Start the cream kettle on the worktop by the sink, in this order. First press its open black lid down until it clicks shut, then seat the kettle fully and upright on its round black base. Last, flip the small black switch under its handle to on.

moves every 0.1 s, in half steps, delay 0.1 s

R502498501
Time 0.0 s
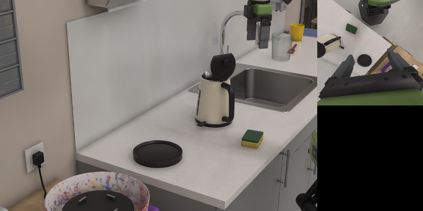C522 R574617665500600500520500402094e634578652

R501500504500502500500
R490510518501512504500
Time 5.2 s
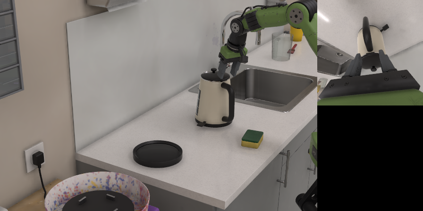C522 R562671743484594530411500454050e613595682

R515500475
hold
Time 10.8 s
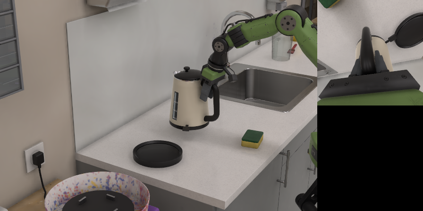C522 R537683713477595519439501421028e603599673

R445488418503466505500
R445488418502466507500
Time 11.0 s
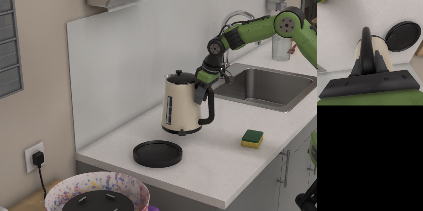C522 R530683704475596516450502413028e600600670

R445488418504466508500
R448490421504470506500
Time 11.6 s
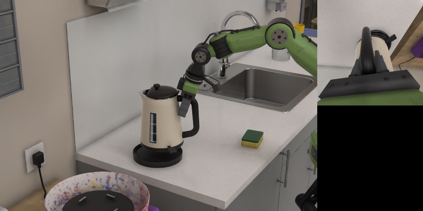C522 R514685680473596507480502402028e591608662

R496494492502498507500
hold
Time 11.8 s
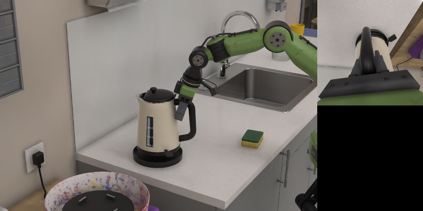C522 R512686677472596507481502402028e590609661

R502486501500500506500
hold
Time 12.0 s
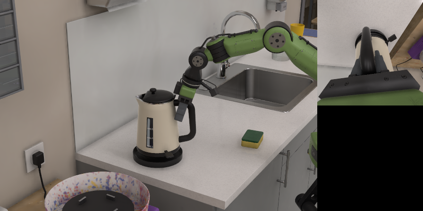C522 R512687677472596507482502402028e589609661

R500488500499500508500
hold
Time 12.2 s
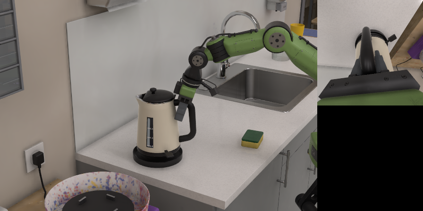C522 R512687677472596506482501402028e589609661

hold
R503498499501500509500
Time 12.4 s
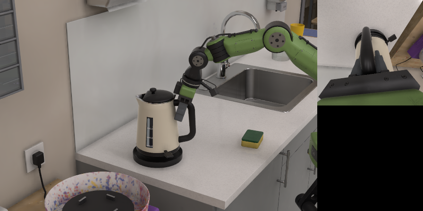C522 R511687677471596506482501402028e590609662

R504508499
R504512499
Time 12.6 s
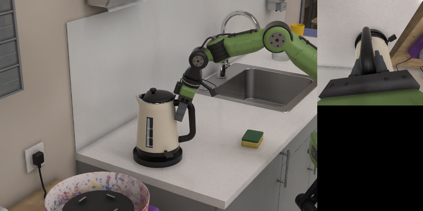C522 R511688677471595506482501402028e590609662

R502508501
R500506500
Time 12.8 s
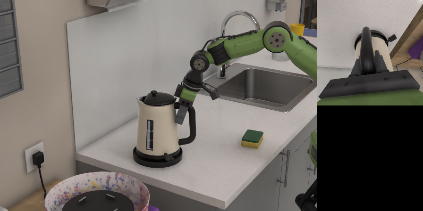C522 R512690677471595506482500402028e589610662

R502504501
R504498499
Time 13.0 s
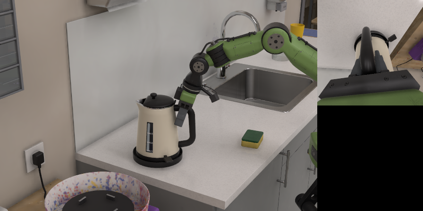C522 R511692677470595506482500402028e589611662

R504496499
R503496499501500504500
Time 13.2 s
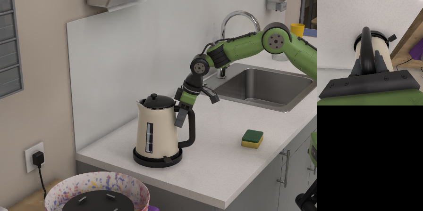C522 R511693677469595506482500402028e589611662

hold
hold
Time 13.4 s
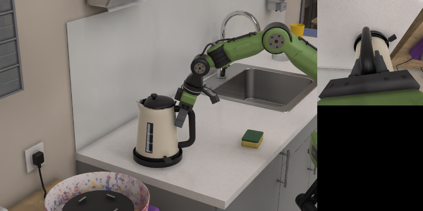C522 R512693677469595506482500402028e589610662

R502504501499500497522
hold
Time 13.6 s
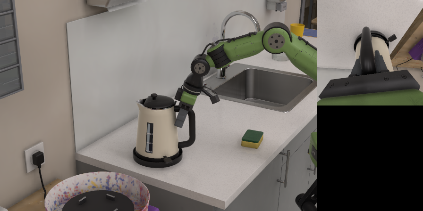C522 R512693677469595506482500402028e589610662

hold
hold
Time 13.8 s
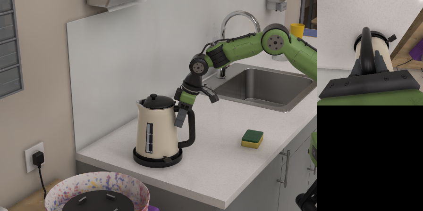C522 R511693677470595506482500402028e588612662

hold
hold
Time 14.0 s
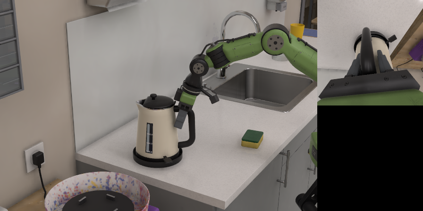C522 R511693677470595506482500402048e588612662

hold
hold
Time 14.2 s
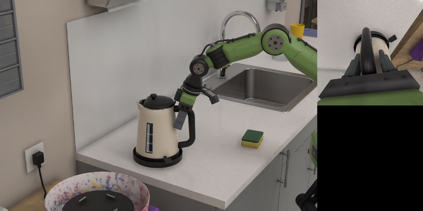C522 R511693677470595506482500402050e588612662

R525496496
R551496492
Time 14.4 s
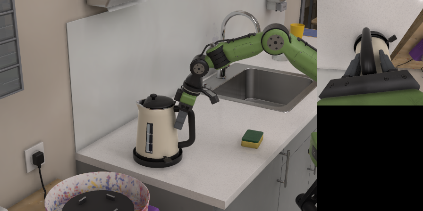C522 R511693677470595506482500402050e588612662

R578494486
R596496479500500500490
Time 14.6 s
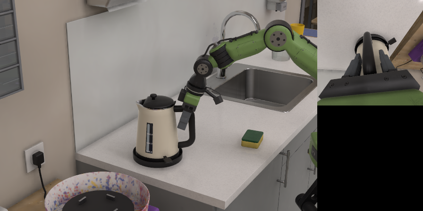C522 R516693676470595506482500402050e591607662

R589504467
R565514452500500500470
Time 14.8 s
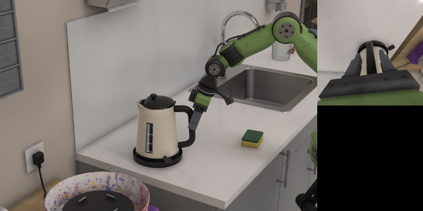C522 R526693674470595506482500402050e597600661

R511526436500504500500
R462534430500512500477
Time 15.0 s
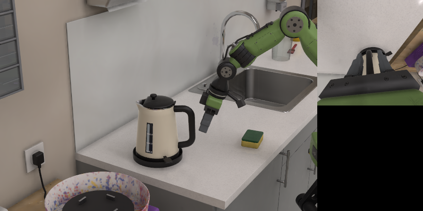C522 R534695669469595506482500402035e601596658

R432534445502522501500
R422528467503532503497
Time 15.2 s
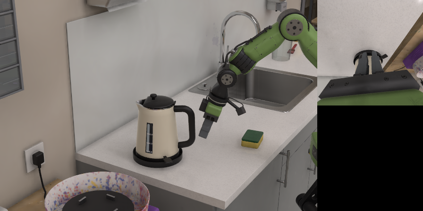C522 R530699662469595507478500403012e597600654

R423522485503538505500
R425518492502538507500
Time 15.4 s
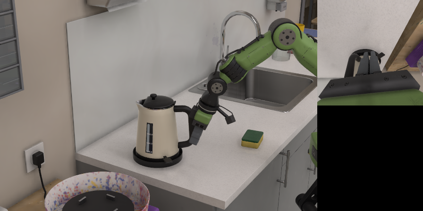C522 R521702658470595512467501406007e591606650

R426516494502536507500
R432516496503534505493
